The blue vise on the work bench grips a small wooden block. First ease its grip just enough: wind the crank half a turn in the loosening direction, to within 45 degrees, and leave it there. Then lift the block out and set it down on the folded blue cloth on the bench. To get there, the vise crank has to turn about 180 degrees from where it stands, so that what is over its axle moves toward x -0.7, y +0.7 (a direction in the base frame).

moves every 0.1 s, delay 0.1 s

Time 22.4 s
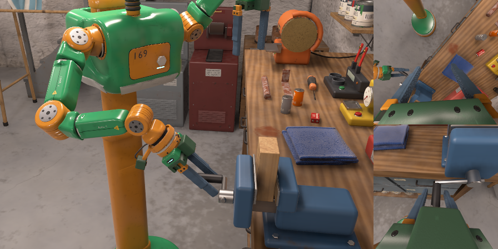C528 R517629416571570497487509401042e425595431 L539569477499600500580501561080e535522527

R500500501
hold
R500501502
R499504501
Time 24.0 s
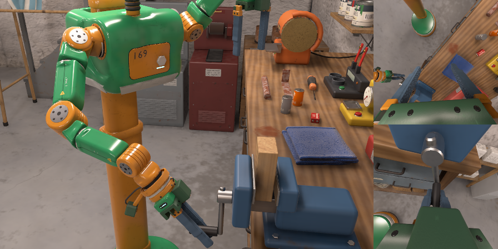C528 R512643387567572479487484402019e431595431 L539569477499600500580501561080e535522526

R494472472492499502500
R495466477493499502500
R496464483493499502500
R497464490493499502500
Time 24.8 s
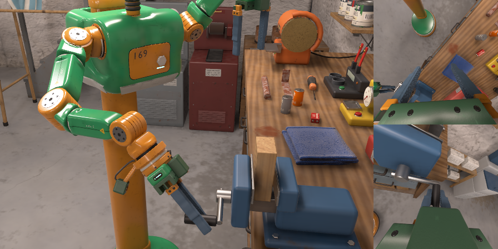C528 R510620375563569464487464408028e430585425 L539569477499600500580501561080e535522527

R499495503
R499499502500499500500
hold
hold
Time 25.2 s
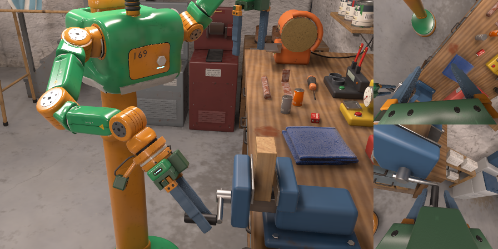C528 R510619375563569465488464407044e430584425 L539569477499600500580501561080e535522527

R499499502
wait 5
R500499502
R500498502
hold
hold
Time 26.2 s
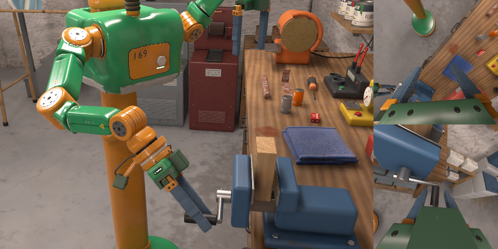C528 R510619375563569465488464407044e430584425 L539569477499600500580501561080e535522527

hold
R496496503 L499501498499498502490
R492492506 L498502495499495503500
R485485509e483493497 L497503491498491505500e506507490
R479478512 L496504488498489507500
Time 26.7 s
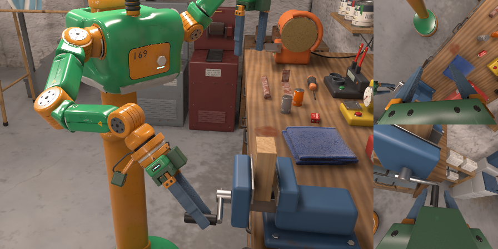C528 R509617376563569465488464408044e428584425 L539570476497600499577503563070e536522526

R475472514 L495505484497487509500
R473469515 L495505482497485510500
R474471515 L495505481497483510500
R477474514501500500500 L496505480497483510500
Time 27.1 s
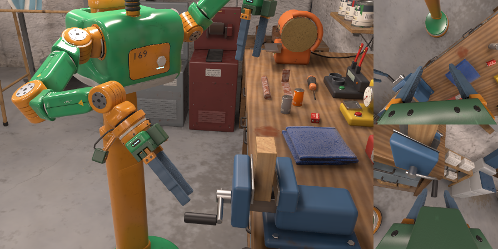C528 R497605382563569464488463408044e414578425 L537572468483598494561515578070e538526520

R483481511 L496506480496484510500
R490488507 L496506480496484511500
R496494504 L496505480496484511500
L497505480496484510500
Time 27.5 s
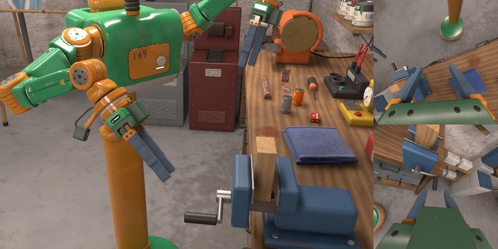C528 R491599386563569465488464408044e410576426 L536574460472595486540525588070e540529517

L497504480496483510500
L496504481496483510500
L496504481497484510500
L497504480497484511500
